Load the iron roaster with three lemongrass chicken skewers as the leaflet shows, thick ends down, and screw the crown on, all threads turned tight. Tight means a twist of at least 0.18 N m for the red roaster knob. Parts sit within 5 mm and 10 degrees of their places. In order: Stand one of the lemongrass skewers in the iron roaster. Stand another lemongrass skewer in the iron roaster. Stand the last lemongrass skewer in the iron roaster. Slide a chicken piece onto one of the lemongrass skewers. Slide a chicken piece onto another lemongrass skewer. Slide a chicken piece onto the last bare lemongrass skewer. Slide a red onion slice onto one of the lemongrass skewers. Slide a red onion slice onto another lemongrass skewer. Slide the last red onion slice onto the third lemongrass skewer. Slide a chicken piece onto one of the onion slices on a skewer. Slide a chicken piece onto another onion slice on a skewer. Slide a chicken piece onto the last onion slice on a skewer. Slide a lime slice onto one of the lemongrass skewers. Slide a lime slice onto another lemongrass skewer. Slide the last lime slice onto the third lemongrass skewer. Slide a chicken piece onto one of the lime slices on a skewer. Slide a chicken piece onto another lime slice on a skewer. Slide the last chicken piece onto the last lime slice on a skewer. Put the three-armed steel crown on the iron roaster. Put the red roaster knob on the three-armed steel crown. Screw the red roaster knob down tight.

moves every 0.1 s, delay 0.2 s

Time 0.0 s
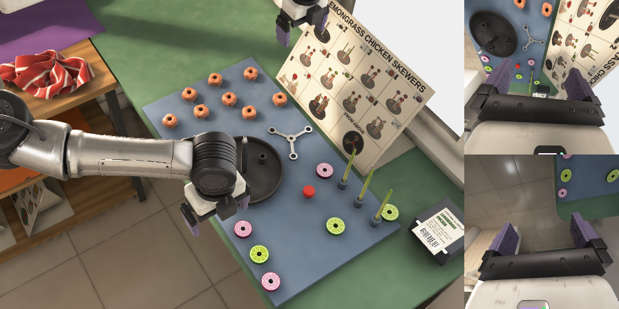C557 R492718356500600500584500554094e411660362 L539720478500600500584500554094e544629546

hold
R500497500 L500497500
R500490500e500490500 L500490500e500490500
R500481500e500481500 L500482500e500482500
R501477500e500476500 L501478500e500478500
R500481500e500480500 L500481500e500481500
R500487500e500486501 L499486500e500487500
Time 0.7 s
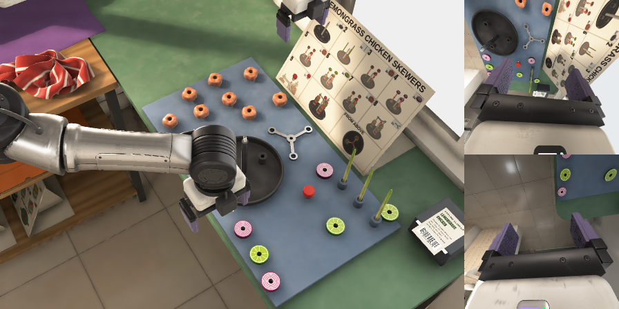C557 R492712356500600500584500554094e411654362 L539714478500600500584500554094e544623546

R500494500
hold
hold
hold
hold
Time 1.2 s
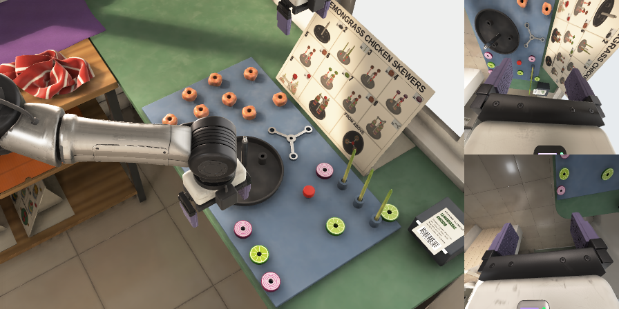C557 R492708356500600500584500554094e411650362 L539711478500600500584500554094e544619546

B500500498
B500501491
B500503479
B500505466
B500507453
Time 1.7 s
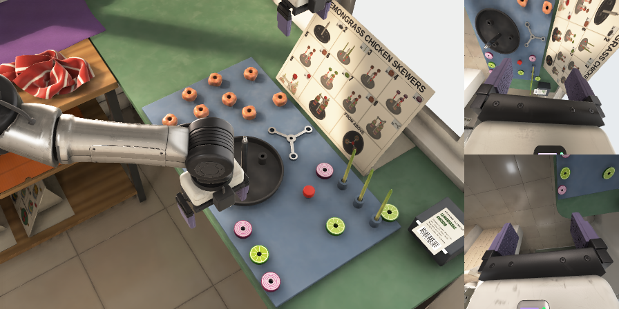C557 R489708354500600500585500552094e409650362 L539710475500600500585500552094e547619543

L500500500 B499509443
B499510434
B499511428
B498512423
B497512420
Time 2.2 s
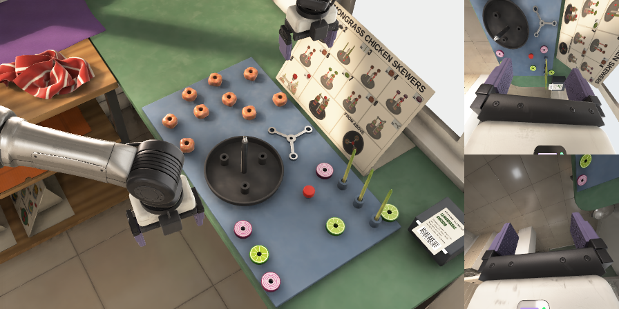C557 R468708344500600500593500536094e393650365 L540710454500600500593500536094e558619523

B497512419
B496511421
B495510426
B495509433
B496508440
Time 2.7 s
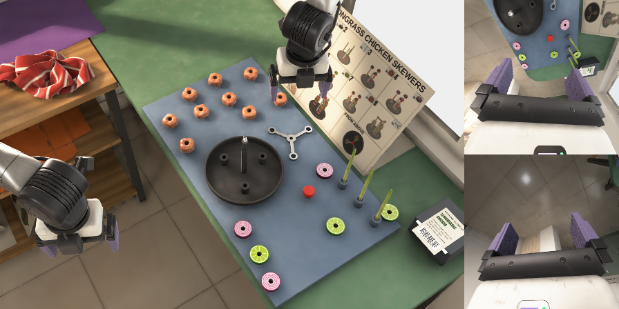C557 R432708336500600500600500508094e367650378 L532710421500600500600500508094e569619483

B497506450
B497504461
B497503474
B499502487
hold
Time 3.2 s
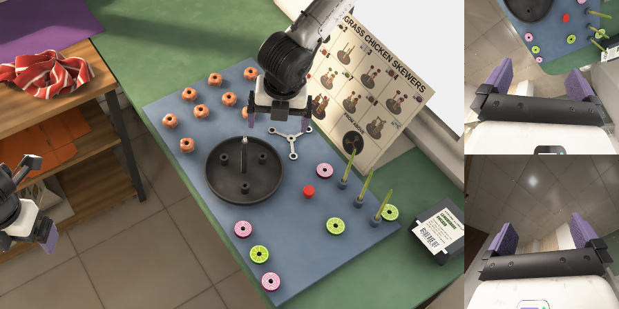C557 R407708338500600500599500489094e348650394 L521710403500600500599500488094e568619452

hold
hold
hold
hold
hold
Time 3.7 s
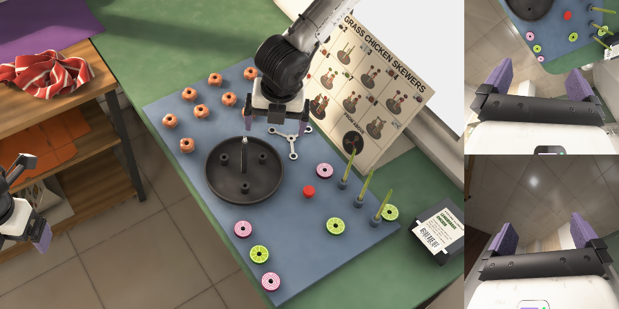C557 R406708338500600500599500488094e348650394 L521710402500600500599500488094e568619451

L513508498500498500460
L527517495500496500460
L539523494500495500460
L544526493500494500500
L547528492500493500460
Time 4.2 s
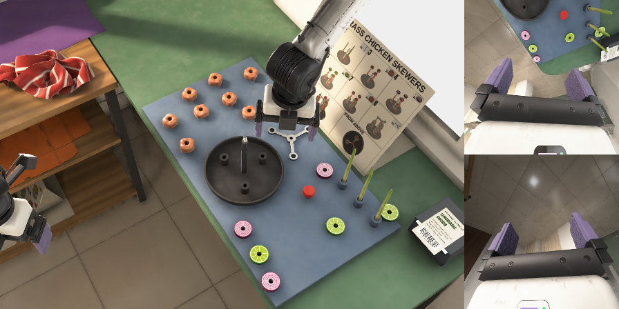C557 R406708338500600500599500488094e348650394 L528715401500600500600500491090e568618451

L547529493500493500460
L546529493500493500463
L546528493499493499500
L546528492499493499500
L546528493500494500500
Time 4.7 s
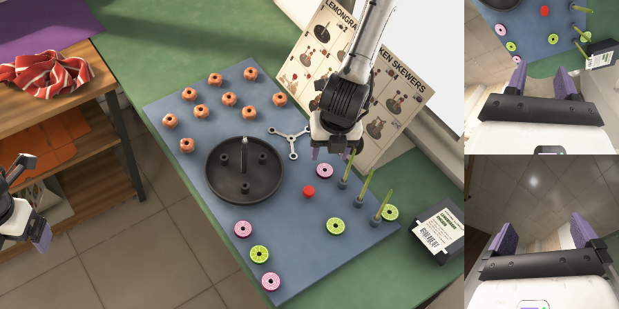C557 R406708338500600500599500488094e348650394 L552730398499600500600501504045e569624452

L546529492500494500500
L547528492500493499500
L546528492500493499500
L544527492499494500500
L535523494499495500500
